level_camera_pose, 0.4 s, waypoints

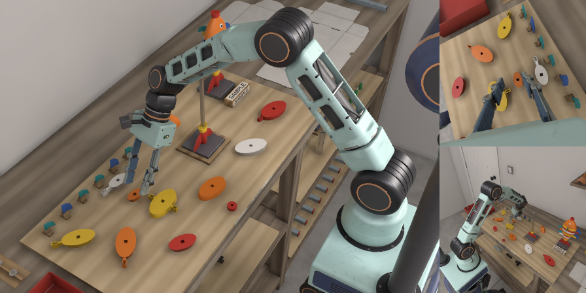R -212 1040 934, -30 89 -35, -74 1 67, 48. Base. Camera 1121, 0 70 71, 100 0 0
R447760483470589465426501567048 B500500500

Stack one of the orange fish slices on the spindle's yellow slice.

R445762485468588465427500568048
